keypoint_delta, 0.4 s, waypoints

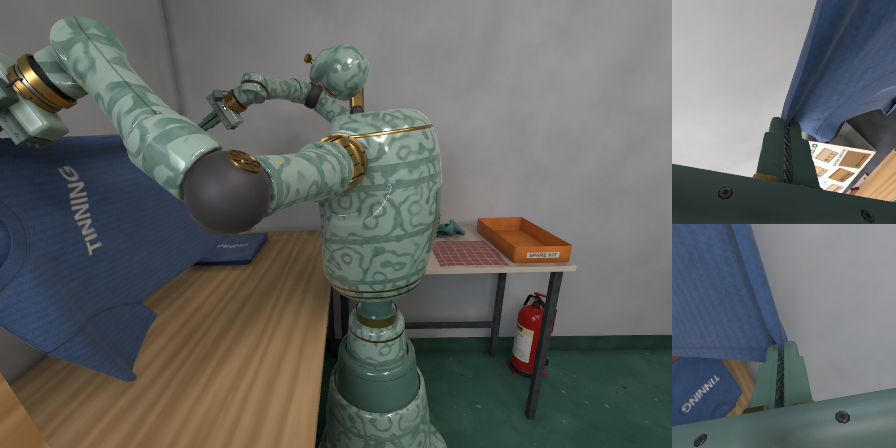R -420 1 1050, -86 49 12, -49 -87 7, 3. L -501 3 424, -85 46 -24, 49 87 -8, 4. Base. Camera 1357, -1 31 95, 100 4 0

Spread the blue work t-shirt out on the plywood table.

R449490522498497503502504503 L468494519501503502496495503 B500500500
